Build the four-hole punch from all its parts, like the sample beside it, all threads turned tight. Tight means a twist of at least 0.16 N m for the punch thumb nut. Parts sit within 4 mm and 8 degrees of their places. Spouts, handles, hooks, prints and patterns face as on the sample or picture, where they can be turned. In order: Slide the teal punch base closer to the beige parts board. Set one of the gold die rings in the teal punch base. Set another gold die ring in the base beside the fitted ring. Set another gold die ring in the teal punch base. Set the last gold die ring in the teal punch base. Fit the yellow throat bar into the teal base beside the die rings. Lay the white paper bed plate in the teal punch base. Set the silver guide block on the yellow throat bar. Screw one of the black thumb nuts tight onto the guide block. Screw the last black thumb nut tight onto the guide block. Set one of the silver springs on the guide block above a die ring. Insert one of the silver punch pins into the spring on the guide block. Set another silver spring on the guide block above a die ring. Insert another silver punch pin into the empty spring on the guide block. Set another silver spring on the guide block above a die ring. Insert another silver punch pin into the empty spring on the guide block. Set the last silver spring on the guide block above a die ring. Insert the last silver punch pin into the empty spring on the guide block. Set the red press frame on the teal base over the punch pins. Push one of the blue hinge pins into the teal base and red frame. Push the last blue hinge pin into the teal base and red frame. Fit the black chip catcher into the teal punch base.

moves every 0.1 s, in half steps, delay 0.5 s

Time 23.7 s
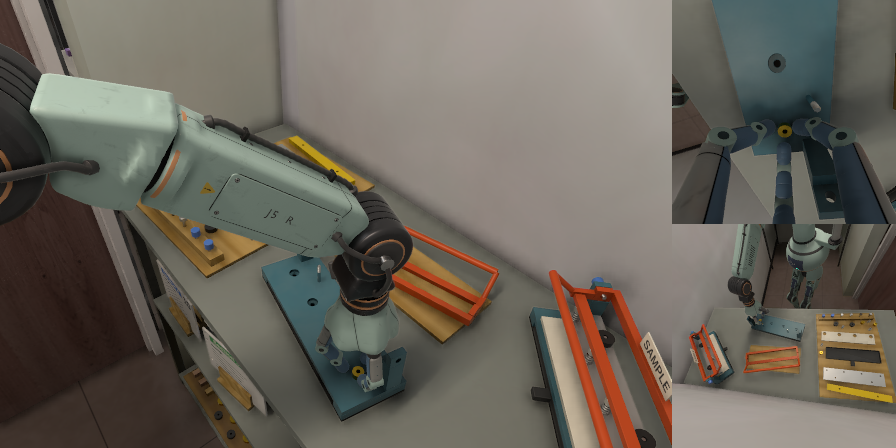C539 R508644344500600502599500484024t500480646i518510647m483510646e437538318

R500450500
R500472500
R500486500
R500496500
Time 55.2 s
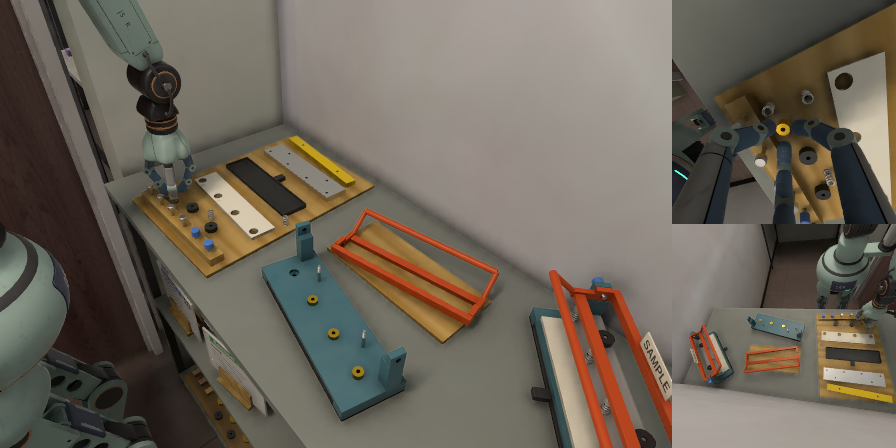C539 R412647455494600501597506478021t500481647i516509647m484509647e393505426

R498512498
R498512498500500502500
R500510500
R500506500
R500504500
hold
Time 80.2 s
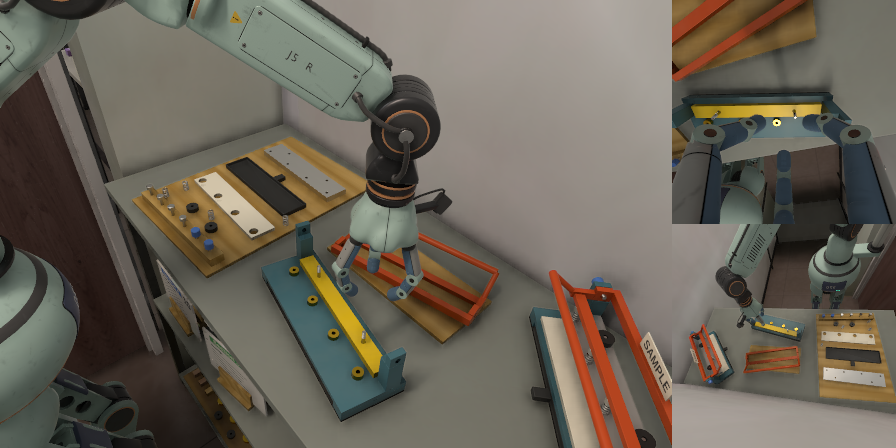C539 R514620362494600498492498400049t500468647i528516647m471516647e438520371

B500464498
B500466498
B500467499
B500469499
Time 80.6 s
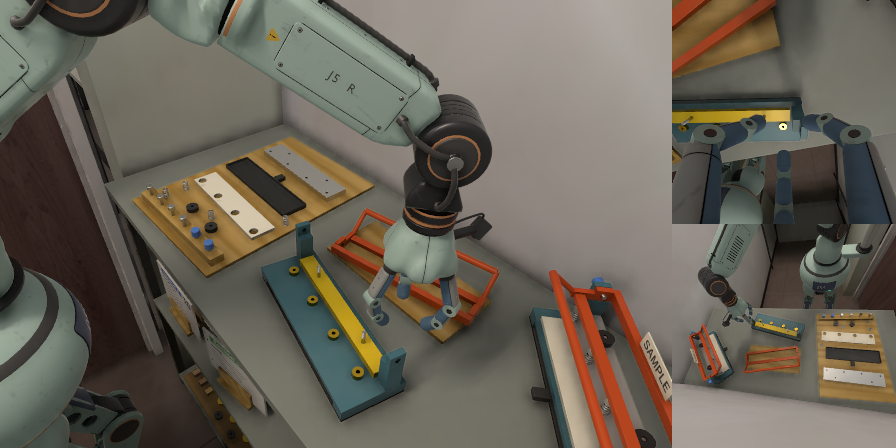C539 R524620349494600498492498400049t500468647i528516647m471516647e448520358

B500472499
B500475499
B500479499
B500484499
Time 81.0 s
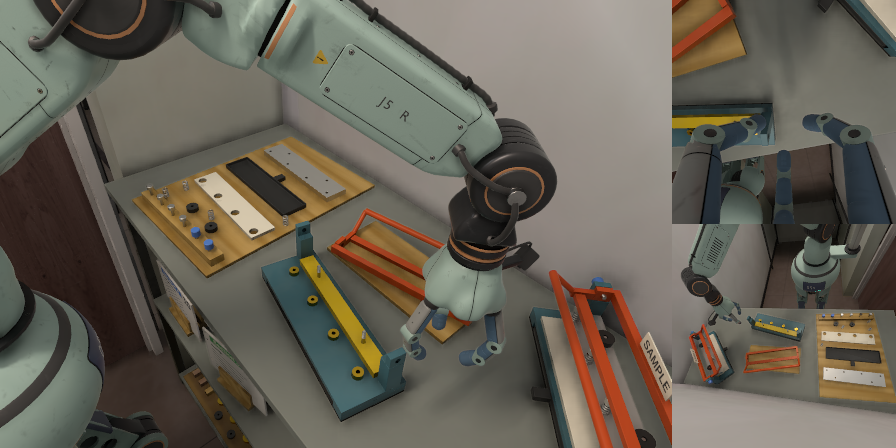C539 R534620336494600498491498400049t500468647i528516647m471516647e458520346

B500488500
B500492500
hold
hold
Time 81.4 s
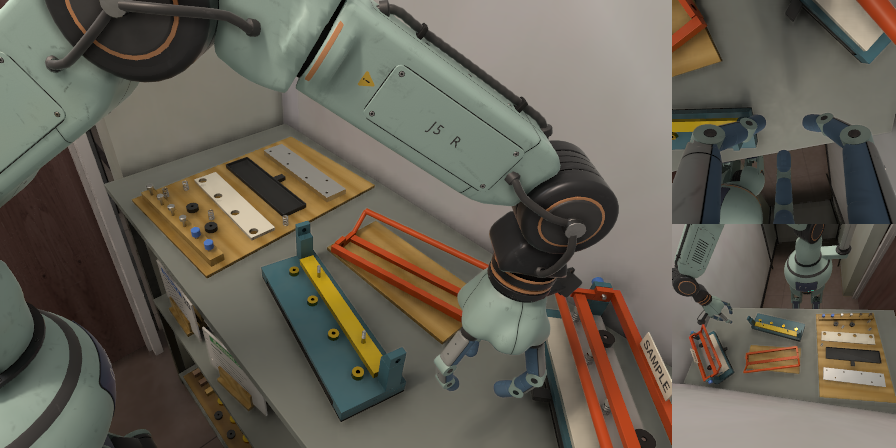C539 R542621326494600499491498400049t500468647i528516647m471516647e466520336

hold
hold
hold
R498500502t500495500i504502500m497502500
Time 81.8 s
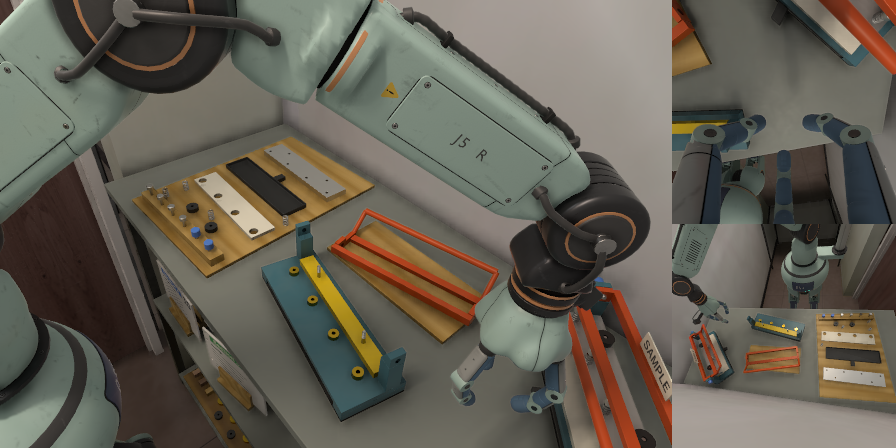C539 R545621322494600499491498400049t500468647i528516647m471516647e470520331

R493500509500498500500t500486500i512507500m489507500
R482498524502494498500
R470496541502488498500
R454494559502484498500
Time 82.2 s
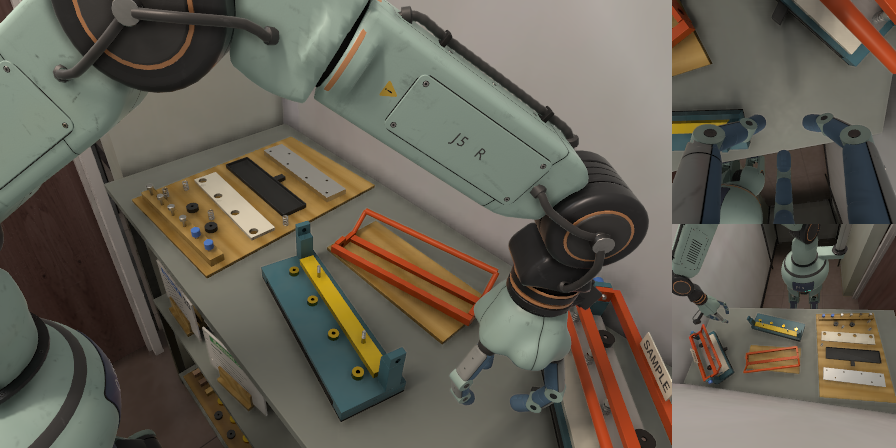C539 R545620323494600498491498400049t500468647i528516647m471516647e470520331

R441494574504480498500
R436492583504478496500
R434492585504478496500
R432494587506476495500
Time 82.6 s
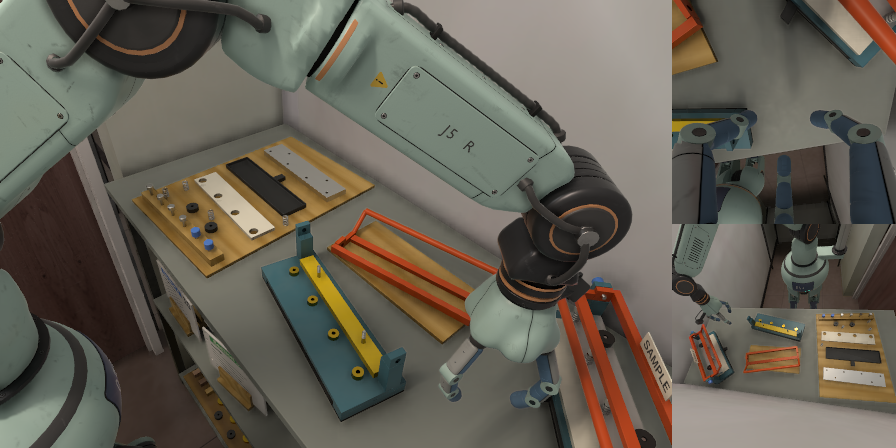C539 R542620326495600499494499400071t500456647i538522647m463522647e468518332

R433494589506476495500
R431494589504476496500
R432496587504478498500
R432498587504478498500
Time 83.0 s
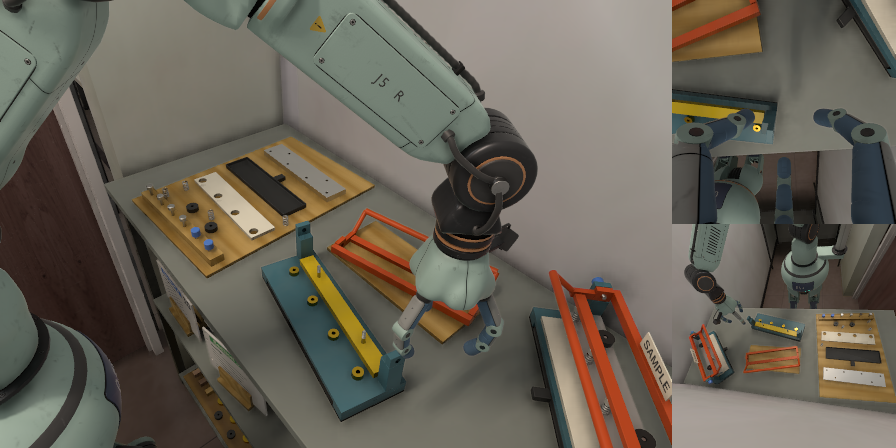C539 R529619343498600500509500400075t500454647i540523647m461523647e459509339

R432498587504476496500
R432498587503476494500
R434500587504476496500
R433502589502476496500
